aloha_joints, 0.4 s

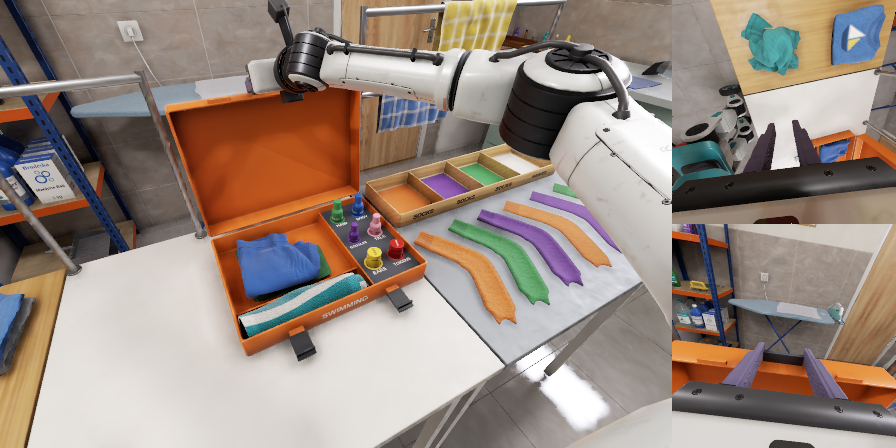R joints 101 25 -101 60 45 -37 -117, 836 -186 1169, 94 4 -34, 5 -100 0, 70. L joints 77 86 -46 116 112 -103 -54, 354 355 1111, 14 -26 -96, 99 2 14, 31. Torso joints 382. Base. Head -24 40. Camera 148 -35 1361, 70 -31 -64, -41 -91 0
[1.349, 1.504, -0.803, 2.027, 1.962, -1.797, -0.936, 0.24, 1.764, 0.429, -1.771, 1.054, 0.790, -0.638, -2.047, 0.55, 0.382, 0.000, 0.000, 0.000, -0.420, 0.699]

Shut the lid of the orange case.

[1.350, 1.506, -0.801, 2.028, 1.964, -1.797, -0.936, 0.24, 1.791, 0.570, -1.762, 1.346, 0.642, -0.751, -1.888, 0.51, 0.382, 0.000, 0.000, 0.000, -0.420, 0.699]
